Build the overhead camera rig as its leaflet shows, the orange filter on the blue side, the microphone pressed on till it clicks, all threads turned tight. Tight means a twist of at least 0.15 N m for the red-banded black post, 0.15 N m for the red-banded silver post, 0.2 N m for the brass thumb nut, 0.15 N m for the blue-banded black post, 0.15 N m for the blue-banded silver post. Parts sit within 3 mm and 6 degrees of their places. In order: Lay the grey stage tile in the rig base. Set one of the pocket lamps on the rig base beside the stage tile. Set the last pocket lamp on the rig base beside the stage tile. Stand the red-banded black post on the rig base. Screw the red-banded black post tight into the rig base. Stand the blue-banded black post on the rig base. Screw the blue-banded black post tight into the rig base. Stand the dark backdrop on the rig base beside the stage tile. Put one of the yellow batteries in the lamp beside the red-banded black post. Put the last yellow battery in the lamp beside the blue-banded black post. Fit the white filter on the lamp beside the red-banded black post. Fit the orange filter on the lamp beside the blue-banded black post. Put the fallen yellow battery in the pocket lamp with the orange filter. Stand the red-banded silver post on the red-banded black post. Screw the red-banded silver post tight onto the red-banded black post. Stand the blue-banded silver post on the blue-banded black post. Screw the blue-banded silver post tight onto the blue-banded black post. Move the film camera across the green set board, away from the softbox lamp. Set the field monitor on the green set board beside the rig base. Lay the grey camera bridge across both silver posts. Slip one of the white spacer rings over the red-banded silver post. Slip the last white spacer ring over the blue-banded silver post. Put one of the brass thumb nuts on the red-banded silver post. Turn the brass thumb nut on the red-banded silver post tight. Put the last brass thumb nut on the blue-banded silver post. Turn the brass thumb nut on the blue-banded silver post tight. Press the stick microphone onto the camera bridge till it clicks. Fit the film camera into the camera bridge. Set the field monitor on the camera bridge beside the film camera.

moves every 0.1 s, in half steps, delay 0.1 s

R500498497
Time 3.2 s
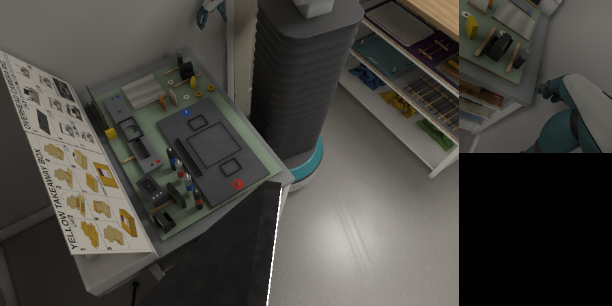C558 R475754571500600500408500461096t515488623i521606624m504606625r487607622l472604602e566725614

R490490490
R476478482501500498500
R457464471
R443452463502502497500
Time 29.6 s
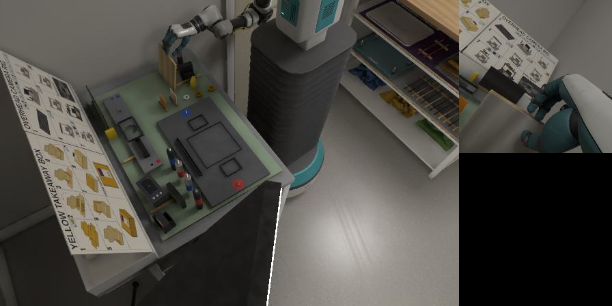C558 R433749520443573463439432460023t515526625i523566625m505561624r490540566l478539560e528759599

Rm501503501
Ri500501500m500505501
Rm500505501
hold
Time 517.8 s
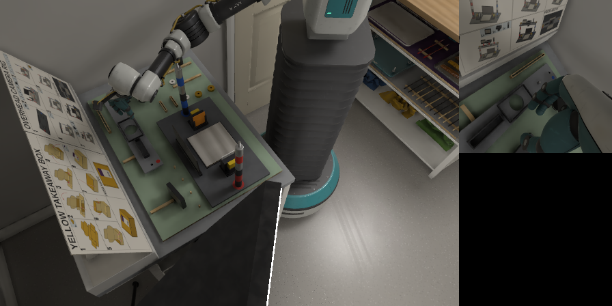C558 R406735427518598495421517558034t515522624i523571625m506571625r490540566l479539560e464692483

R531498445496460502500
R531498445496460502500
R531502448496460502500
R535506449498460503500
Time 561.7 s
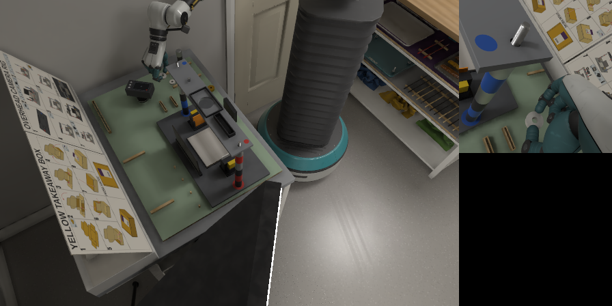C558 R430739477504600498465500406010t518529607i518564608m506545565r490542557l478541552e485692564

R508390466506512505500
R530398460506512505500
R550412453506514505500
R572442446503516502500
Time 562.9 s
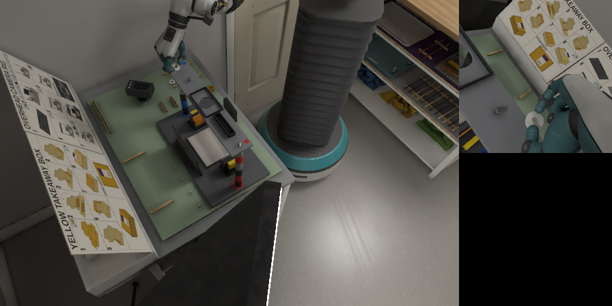C558 R449710457500600500445500417010t518529607i518564608m506545565r490542557l478541552e494700540

B502502503
B509507510
B520515522
B530522532
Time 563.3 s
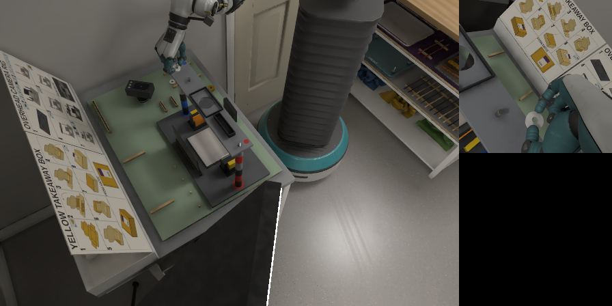C558 R450710455501600499446500416010t518529607i518564608m506545565r490542557l478541552e495700537

B537529541
B541533546
B542534548
R501494506500502500500 B541532546
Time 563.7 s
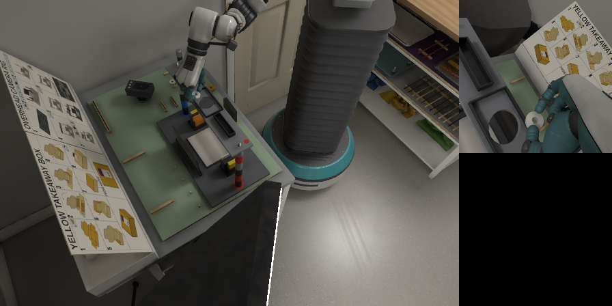C558 R471711422501600500455500410010t518529607i518564608m506545565r490542557l478541552e507701509

B536528540
B529523533
B519515522
B509507511
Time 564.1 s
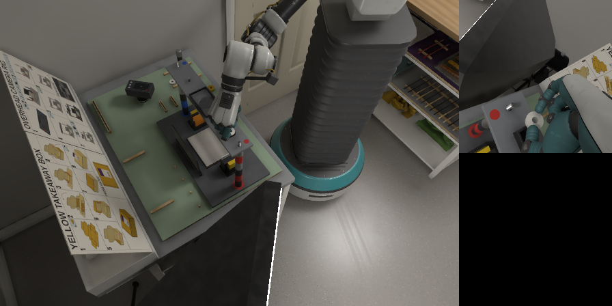C558 R497710390500600501465501406010t518529607i518564608m506545565r490542557l478541552e520700482

hold
hold
hold
hold
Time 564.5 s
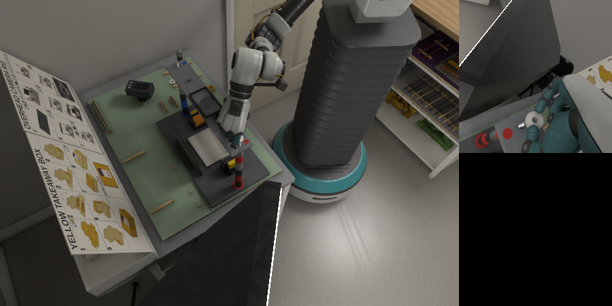C558 R500710386501600500467500406010t518529607i518564608m506545565r490542557l478541552e522700479

Rt499502499
hold
hold
hold
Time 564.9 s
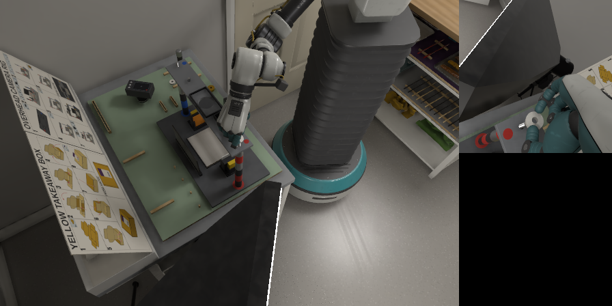C558 R501710386501600500467500406010t517529607i518563608m506545565r490542557l478541552e524700477

hold
hold
R503498502500500497500
R504500501502500494500
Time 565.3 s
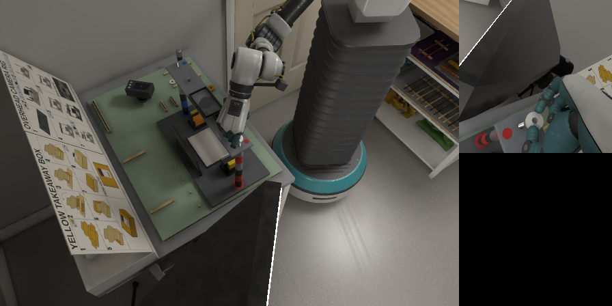C558 R500710386501600500467500406010t517529607i518563608m506545565r490542557l478541552e524700477

R502500501503500492500
R502500501503500492500
R500500503502500491500
R500502503502500491500
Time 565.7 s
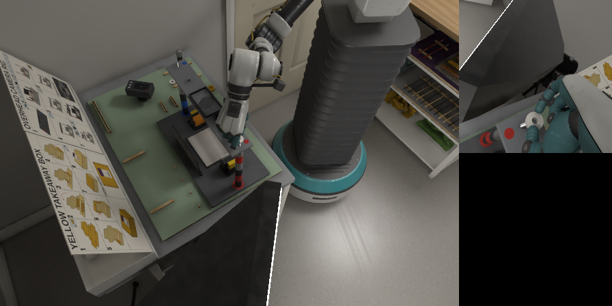C558 R501711386505600502467504406010t517529607i518563608m506545565r490542557l478541552e523699477

R500500503503500492500
R502500501503500492500
R502500501503500492500
R502502501502500491500
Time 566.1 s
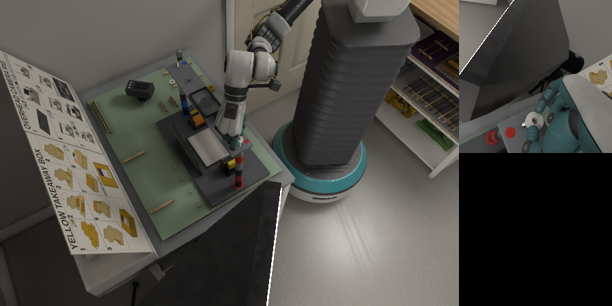C558 R501712386511599504468507406010t517529607i518563608m506545565r490542557l478541552e523698476

R500502503503500492500
R500500503503500492500
hold
hold
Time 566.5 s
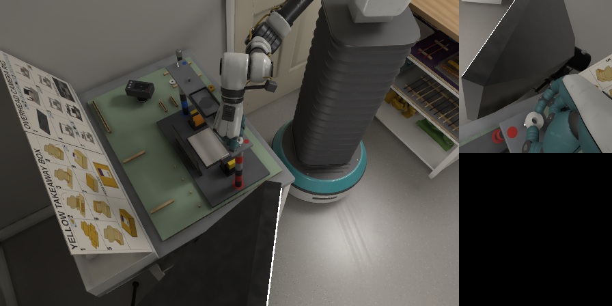C558 R501713386517598506468511406010t517529607i518563608m506545565r490542557l478541552e523697475

hold
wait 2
R502498504
hold
hold
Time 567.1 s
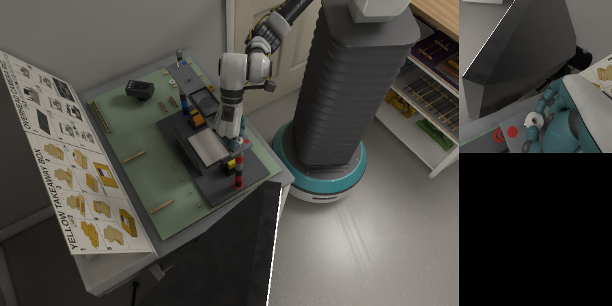C558 R501713386518598506468512406010t517529607i518563608m506545565r490542557l478541552e523697475

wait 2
R503496502498500499500
hold
R503496502500500497500
hold
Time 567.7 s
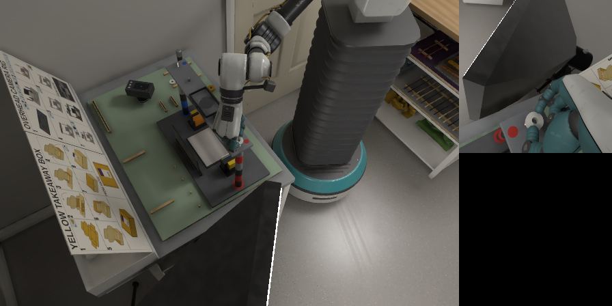C558 R501713386518598506468511406010t517529607i518563608m506545565r490542557l478541552e522697476

hold
hold
R503496502498502499500
hold
R503500502
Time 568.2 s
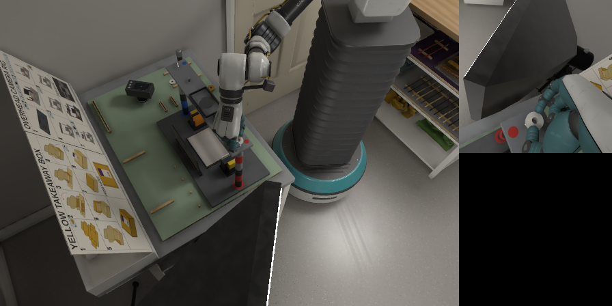C558 R501713386520598505468512406010t517529607i518563608m506545565r490542557l478541552e522697476

R502502501
R502504501
R503502502
R503504502
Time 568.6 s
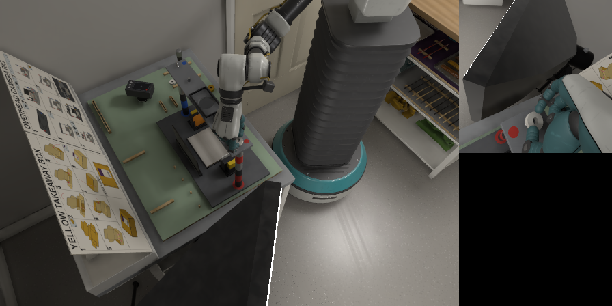C558 R501714386520598505468511406010t517529607i518563608m506545565r490542557l478541552e522697476

hold
hold
hold
R503498502
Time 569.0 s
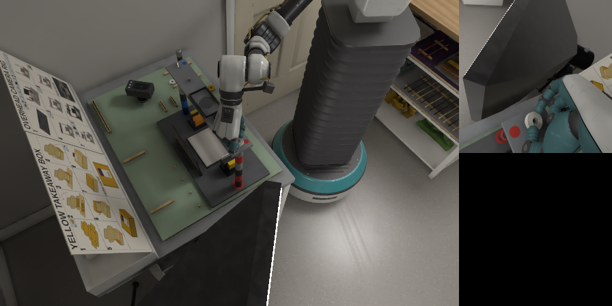C558 R501715386520598505468511406010t517529607i518563608m506545565r490542557l478541552e522697477

R503504502
R502508501
R500508503
R500508503
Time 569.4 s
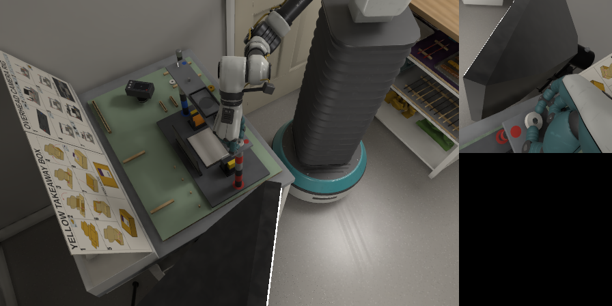C558 R501716386520598505468511406010t517529607i518563608m506545565r490542557l478541552e522698477

R500508503
R502508501
R502506501
R503504502
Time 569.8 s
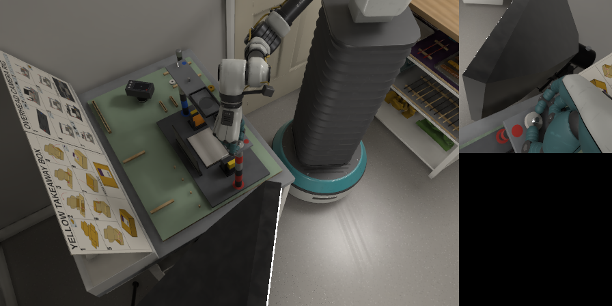C558 R501719386520598505468511406010t517528607i518563608m506545565r490542557l478541552e522699477

Rt500504497
R503494502
hold
hold
